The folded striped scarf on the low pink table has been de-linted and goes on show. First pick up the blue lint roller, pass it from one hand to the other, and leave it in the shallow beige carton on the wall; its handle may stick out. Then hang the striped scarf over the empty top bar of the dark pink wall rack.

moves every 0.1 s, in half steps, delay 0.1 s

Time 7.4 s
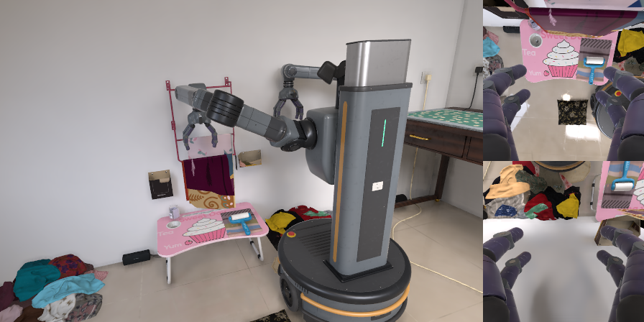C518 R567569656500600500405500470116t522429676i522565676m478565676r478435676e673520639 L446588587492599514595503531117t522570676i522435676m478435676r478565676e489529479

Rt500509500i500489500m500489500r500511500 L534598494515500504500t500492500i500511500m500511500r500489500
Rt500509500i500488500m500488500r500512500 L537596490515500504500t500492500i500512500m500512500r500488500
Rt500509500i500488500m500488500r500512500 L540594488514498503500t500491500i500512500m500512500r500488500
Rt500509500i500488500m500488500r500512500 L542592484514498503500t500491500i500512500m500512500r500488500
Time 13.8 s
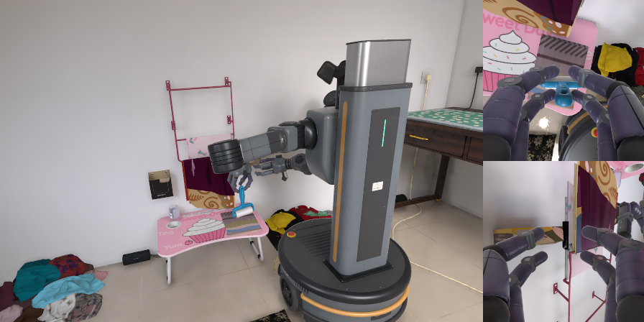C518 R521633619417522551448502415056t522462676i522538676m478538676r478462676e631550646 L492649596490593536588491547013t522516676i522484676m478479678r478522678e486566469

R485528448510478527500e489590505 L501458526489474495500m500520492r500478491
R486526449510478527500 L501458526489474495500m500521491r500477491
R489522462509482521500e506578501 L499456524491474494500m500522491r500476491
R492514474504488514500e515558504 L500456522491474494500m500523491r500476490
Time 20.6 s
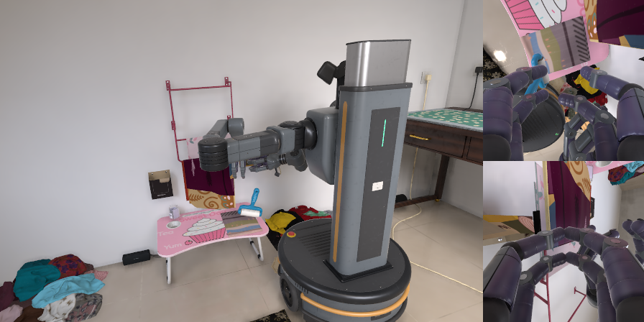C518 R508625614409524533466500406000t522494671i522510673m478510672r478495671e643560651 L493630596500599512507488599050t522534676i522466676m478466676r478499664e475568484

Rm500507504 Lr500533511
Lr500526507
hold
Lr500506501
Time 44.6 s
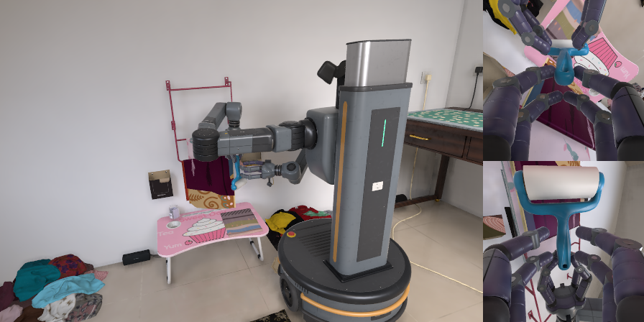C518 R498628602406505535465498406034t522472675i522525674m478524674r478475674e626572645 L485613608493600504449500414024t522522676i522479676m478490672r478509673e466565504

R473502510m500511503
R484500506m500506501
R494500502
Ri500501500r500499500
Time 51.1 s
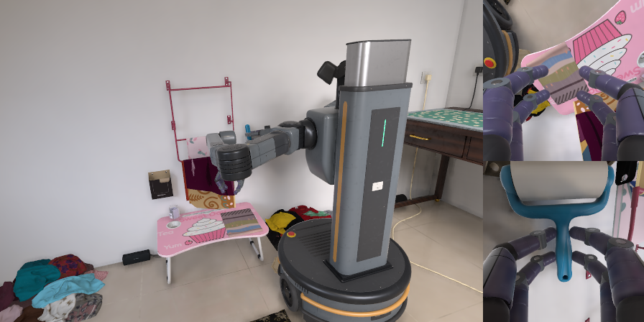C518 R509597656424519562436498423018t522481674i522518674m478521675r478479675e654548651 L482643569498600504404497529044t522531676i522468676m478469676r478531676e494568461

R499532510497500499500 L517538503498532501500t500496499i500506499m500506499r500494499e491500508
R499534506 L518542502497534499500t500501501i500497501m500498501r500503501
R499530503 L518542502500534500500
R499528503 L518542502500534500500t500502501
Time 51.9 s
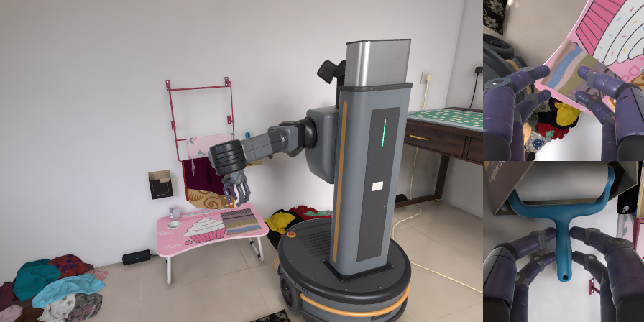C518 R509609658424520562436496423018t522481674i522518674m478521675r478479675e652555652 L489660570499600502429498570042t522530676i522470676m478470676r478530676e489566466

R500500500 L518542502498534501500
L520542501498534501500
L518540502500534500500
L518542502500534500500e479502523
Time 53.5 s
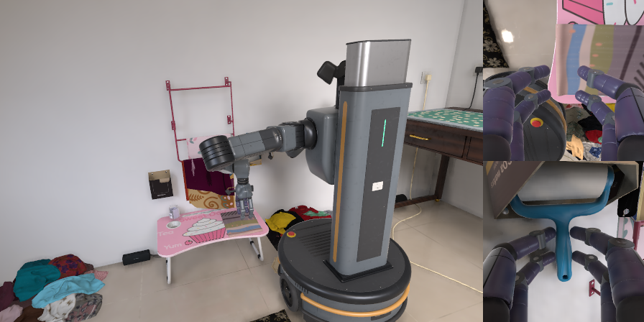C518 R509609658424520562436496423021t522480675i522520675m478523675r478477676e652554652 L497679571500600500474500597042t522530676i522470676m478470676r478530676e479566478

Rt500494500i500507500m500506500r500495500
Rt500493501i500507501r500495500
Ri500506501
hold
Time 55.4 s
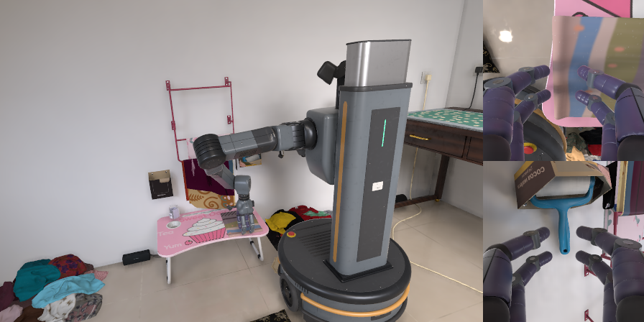C518 R523605647424520562436496423039t522471676i522529676m478530676r478471676e662551652 L497702571500600500474500596042t522530676i522470676m478470676r478530676e470569494

R500500500
L501504497
Lt500501500r500501501
L501504497499500498500r500502501
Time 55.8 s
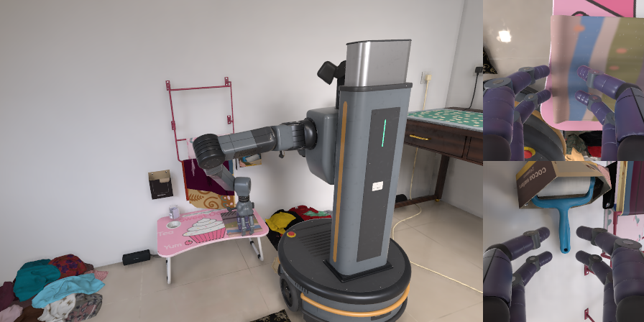C518 R524605647424520562436496423039t522471676i522529676m478530676r478471676e662551652 L497703571499600501474499596041t522530676i522470676m478470676r478530675e469569495

Lt500502500
hold
Lt500497500i500504500m500504500r500497500
L501504502t500496500i500505500m500505500r500496500
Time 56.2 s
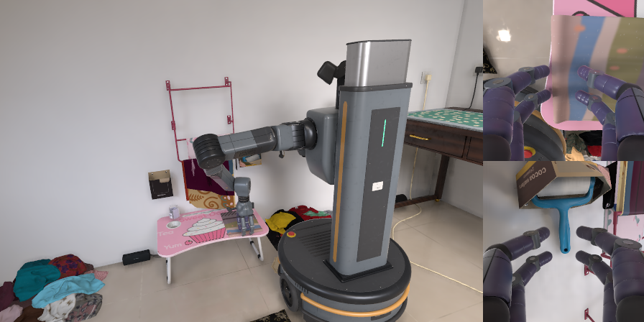C518 R524605647424520562436496423039t522471676i522529676m478530676r478471676e662551652 L497703571500600501473499596042t522530676i522470676m478470676r478530676e469569494

L499504503t500496500
L499506503t500496500i500505500m500505500r500496500
L499506503t500496500i500505500m500505500r500496500
L499506503t500496500m500505500
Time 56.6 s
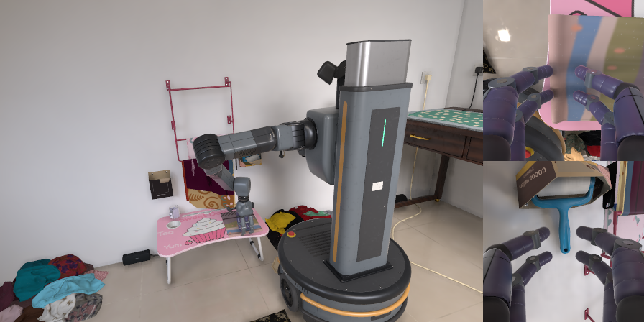C518 R524605647424520562436496423039t522471676i522529676m478530676r478471676e662551652 L497703572500600501473499596031t522525675i522475676m478475676r478526675e469569495

R500500500 L499506503t500496500i500505500m500505500r500497501
L499504503t500496501i500505500m500505500r500497501
L499504503i500505500m500505500r500497501
L499506503t500496501i500505500m500506500r500496501
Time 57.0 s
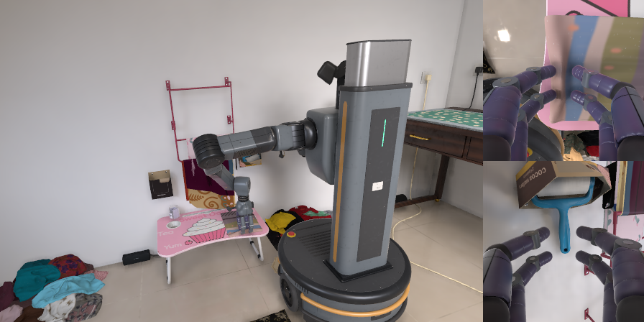C518 R524605647424520562436496423039t522471676i522529676m478530676r478471676e662551652 L497703573500600501473499596023t522521676i522480676m478480676r478522675e468569496

L499506503t500495500i500506500m500506500r500496501
L499506503t500494499i500506499m500507499r500496500
L499508503t500494499i500507499m500507499r500495500
L499508503t500494500i500507499m500507499r500495500
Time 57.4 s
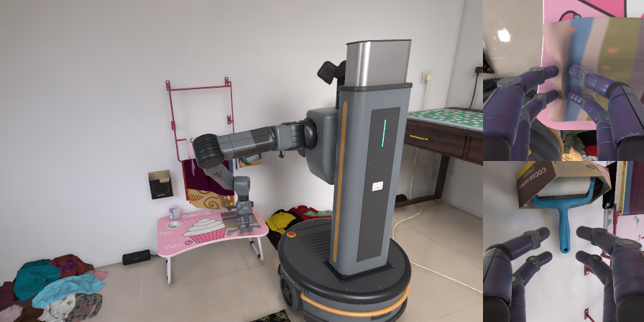C518 R524604647424520562436496423039t522471676i522529676m478530676r478471676e662551652 L496703574500600501474499596012t522516676i522485676m478485676r478517676e468570497

L499506503i500505500m500506500r500495500
Lt500495500i500505500m500506500r500496500
Lt499500500i500506500m500506500r500495501
Lt500501500i500507499m500508499r500495500
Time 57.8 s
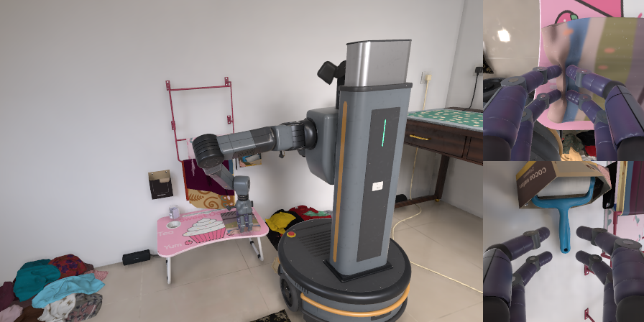C518 R524604647424520562436496423039t522471676i522529676m478530676r478471676e662551652 L496703575500600501474499596006t522512676i522488677m478488677r478514676e468570498

L499504498i500507499m500503499r500498500
L499490503i500508499m500503498r500499499
L497470509
L494446516t500493497i500509495m500511495r500491496
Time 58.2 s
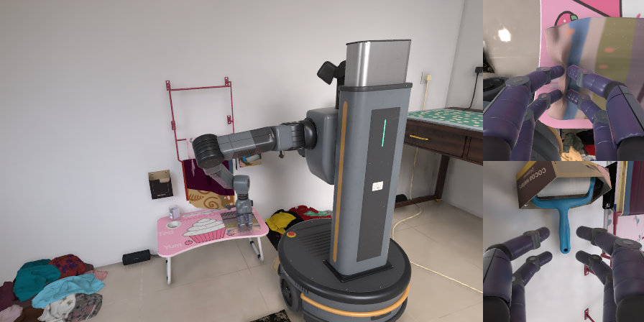C518 R524605647424520562436496423039t522471676i522529676m478530676r478471676e662551652 L496701575500600500473500596003t522514677i522493677m478490677r478513676e468569497

L493428519t500483493i500521488m500524489r500477490
L490420521t500474487i500532479m500534480r500466481
L487418521t500473485i500536476m500537477r500463478
L485416517500500500500t500474486
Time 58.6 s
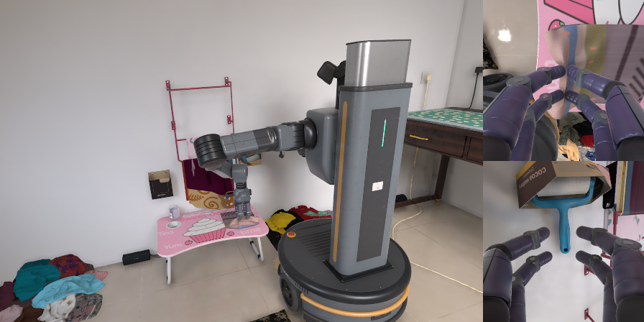C518 R524605647424520562436496423039t522471676i522529676m478530676r478471676e662551652 L494686580500600500473500596000t522513676i522494676m478493676r478511676e471567491

L481414515
L476412511501500502500i500535477e519498463
L472410509e520504465
L470408505503500501500e521502467
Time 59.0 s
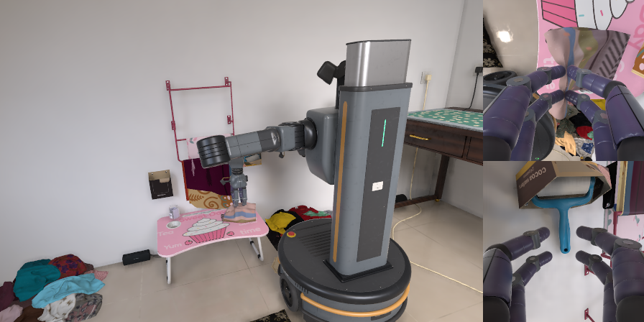C518 R524605647424520562436496423039t522471676i522529676m478530676r478471676e662551652 L489667583499600502473498596000t522513676i522494676m478493676r478511676e475566483

L466410503e519502471
L465410502503500501500e518502476
L463410503e513504479
L462408501503500501500e511508488
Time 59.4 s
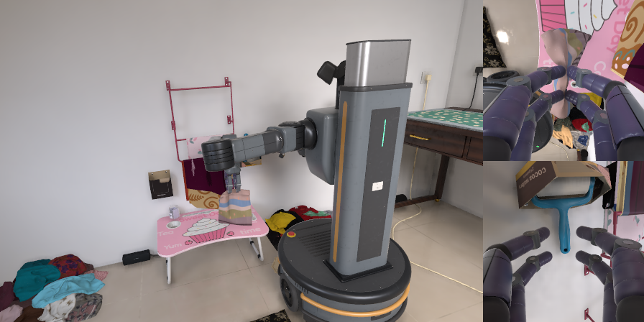C518 R524604647424520562436496423039t522471676i522529676m478530676r478471676e662551652 L481644583499600504473496596000t522513676i522494676m478493676r478511676e481567475

L464412500e506506494
L474434501e501506497
L484458501500500500500e498504501
L491480501e497496502
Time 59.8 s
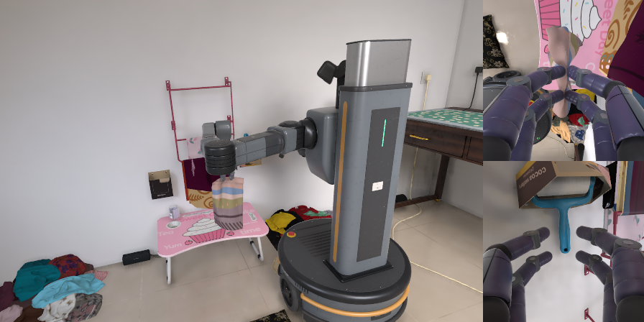C518 R524604647424520562436496423039t522471676i522529676m478530676r478471676e662551652 L476630584499600505473494596000t522513676i522494676m478493676r478511676e482568474

Re496498498 Le496498501
hold
L500498500
hold
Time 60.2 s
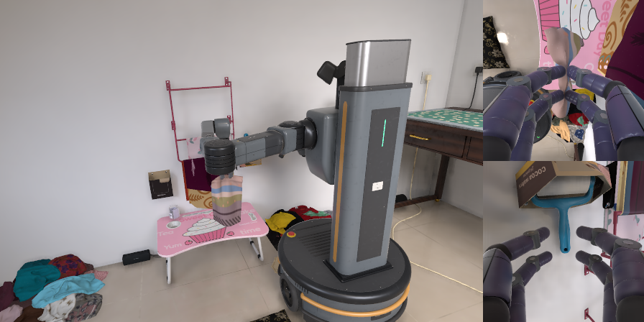C518 R524604647424520562436496423039t522471676i522529676m478530676r478471676e662551651 L475629584499600505473495596000t522513676i522494676m478493676r478511676e481568474

hold
hold
hold
hold
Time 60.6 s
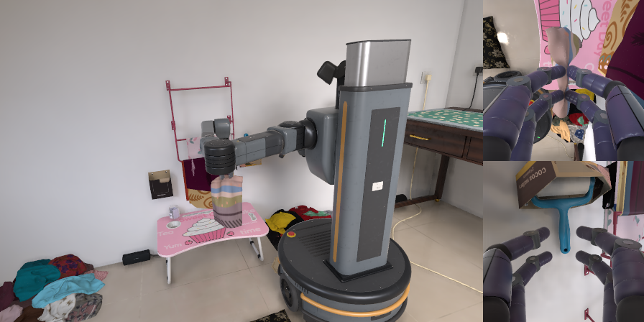C518 R524605647424520562436496423039t522471676i522529676m478530676r478471676e662551651 L475629584499600505473495596000t522513676i522494676m478493676r478511676e481568474

hold
hold
hold
hold
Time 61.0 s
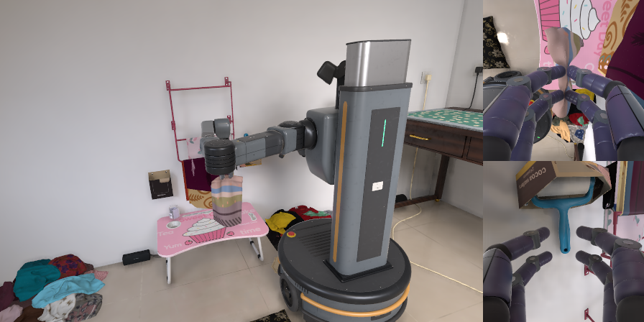C518 R524605647424520562436496423039t522471676i522529676m478530676r478471676e662551651 L475629584499600505473495596000t522513676i522494676m478493676r478511676e481568474

hold
hold
hold
hold
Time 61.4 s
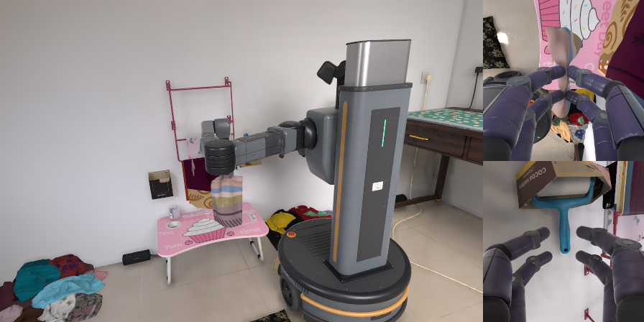C518 R524605647424520562436496423039t522471676i522529676m478530676r478471676e662551651 L475629584499600505473495596000t522513676i522494676m478493676r478511676e481568474

hold
hold
hold
hold
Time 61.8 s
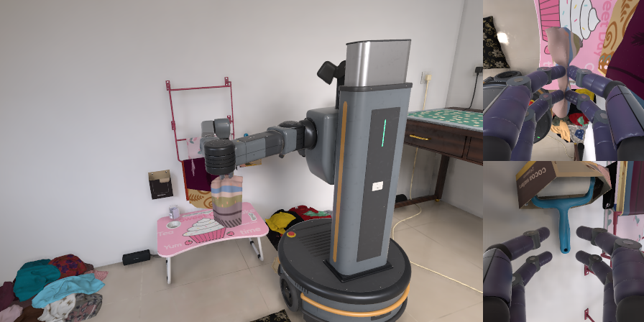C518 R524605647424520562436496423039t522471676i522529676m478530676r478471676e662551651 L475629584499600505473495596000t522513676i522494676m478493676r478511676e481568474

hold
hold
hold
hold
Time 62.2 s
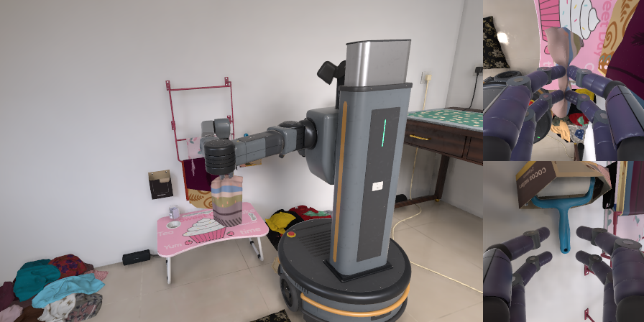C518 R524605647424520562436496423039t522471676i522529676m478530676r478471676e662551651 L475629584499600505473495596000t522513676i522494676m478493676r478511676e481568474

hold
hold
hold
hold
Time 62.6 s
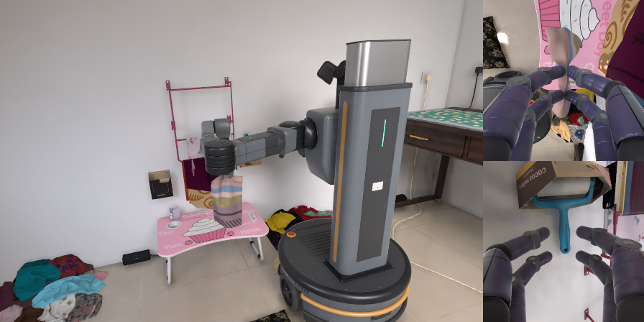C518 R524605647424520562436496423039t522471676i522529676m478530676r478471676e662551651 L475629584499600505473495596000t522513676i522494676m478493676r478511676e481568474

hold
hold
hold
hold
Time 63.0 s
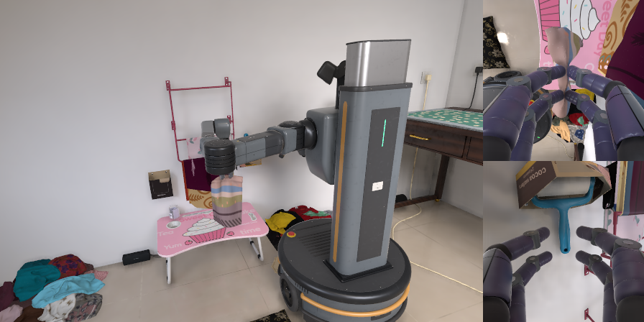C518 R524605647424520562436496423039t522471676i522529676m478530676r478471676e662551651 L475629584499600505473495596000t522513676i522494676m478493676r478511676e481568474

hold
hold
hold
hold
hold
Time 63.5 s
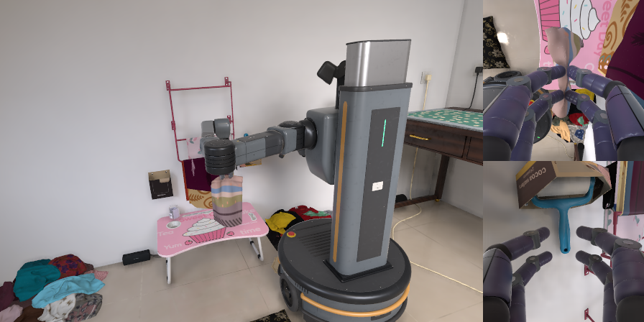C518 R524605647424520562436496423039t522471676i522529676m478530676r478471676e662551651 L475629584499600505473495596000t522513676i522494676m478493676r478511676e481568474

hold
hold
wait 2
L497474502507500503500
L493446504512500504500i500534478m500535478r500464479
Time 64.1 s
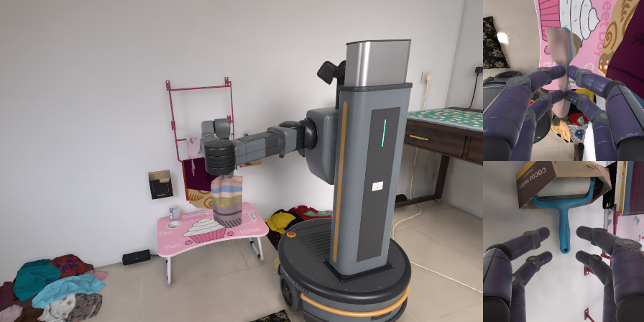C518 R524605647424520562436496423039t522471676i522529676m478530676r478471676e662551651 L475629584499600505473495596000t522513676i522494676m478493676r478511676e481568474

L492418506518500505500t500475487i500534479m500534479r500465480
L488404508522500507500t500476487i500533479r500466480e518518481
L487396509523500506500m500534480r500466481e515524483
L486394507523500506500t500476488i500532480m500533480e508520494
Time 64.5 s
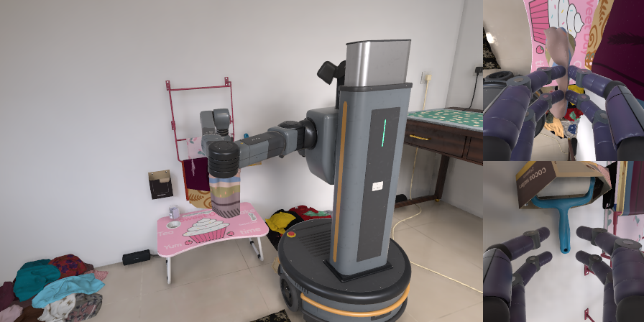C518 R524605647424520562436496423039t522471676i522529676m478530676r478471676e662551651 L472610586494598520474479594000t522513676i522494676m478493676r478511676e486571469

L486394507523500506500e506516494
L487394509523500506500r500467481e498512504
L487394509524500508500e496510505
L487396509524502508500e492508510
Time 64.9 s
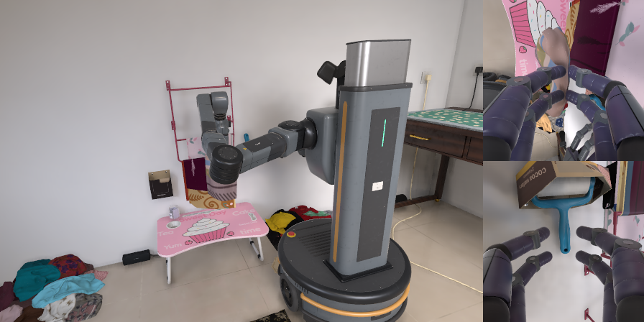C518 R524605647424520562436496423039t522471676i522529676m478530676r478471676e662551651 L470589588491593535475464590000t522513676i522494676m478493676r478511676e486574469

L488396511523502506500e485504517
L488396511523500506500t500477488e482506519
L487396509526500507500e482502524
L487396509526500507500
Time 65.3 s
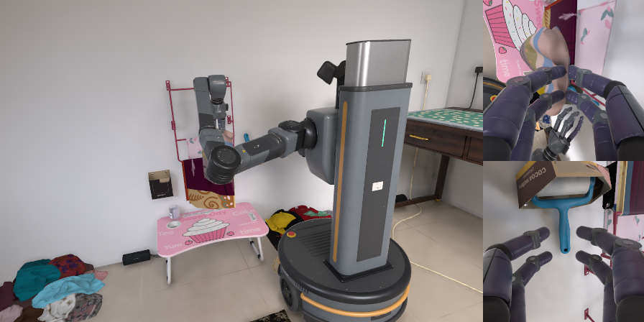C518 R524605647424520562436496423039t522471676i522529676m478530676r478471676e662551651 L467566590486585551478447582000t522513676i522494676m478493676r478511676e483575473

L487396509524500508500i500531481r500467482
L487396509524500508500
L488394511523500506500e475488531
L488394511523500506500m500532481e472486538
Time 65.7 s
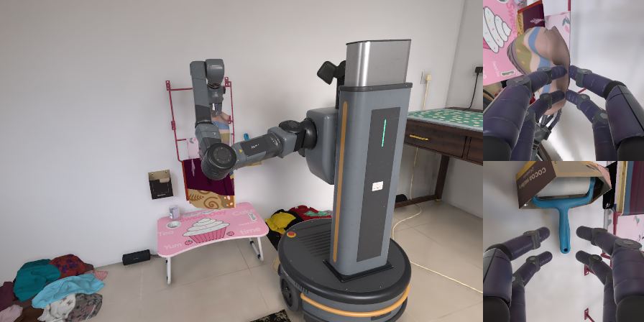C518 R524605647424520562436496423039t522471676i522529676m478530676r478471676e662551651 L463543593483573566481432571000t522513676i522494676m478494676r478511676e479573478

L488396511522498507500e471484543
L488396511522498507500e472478545
L489396512521500506500e471474550
L492396513518500505500
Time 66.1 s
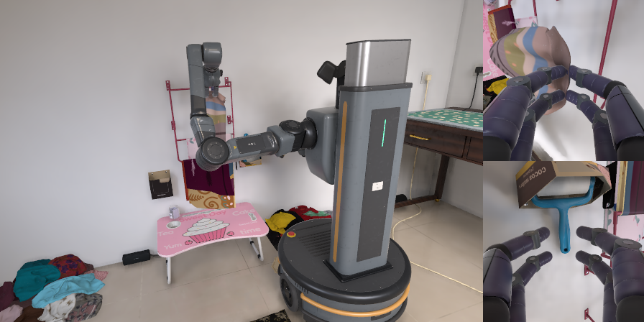C518 R524604647424520562436496423039t522471676i522529676m478530676r478471676e662550651 L460519595480561577484421559000t522513676i522495675m478494676r478511676e472569488

L492394513516498506500
L493394514516498506500
L493394514515498504500
L493396514512498504500
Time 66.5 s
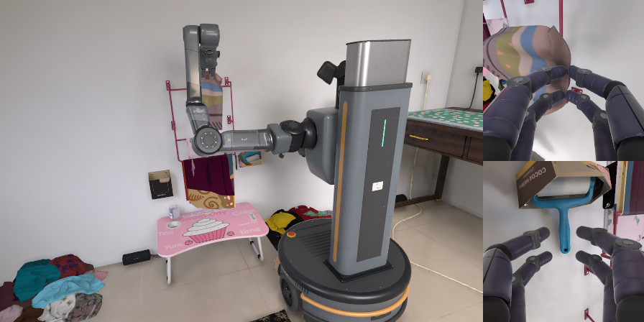C518 R524605647424520562436496423039t522471676i522529676m478530676r478471676e662551651 L458496598478551583487414549000t522513676i522495675m478494676r478511676e466560503

L496394515509498503500
L497394517508498504500e501430581
L496394519508496504500e512424572
L494396521507496503500e520422566
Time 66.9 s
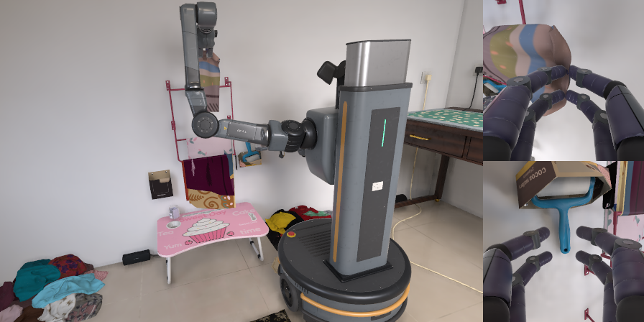C518 R524605647424520562436496423039t522471676i522529676m478530676r478471676e662551651 L457473602477545587488411543000t522513676i522495675m478494676r478511676e464547522

L492406534507496503500e524426558
L484420549
L479440562505496504500
L477458570
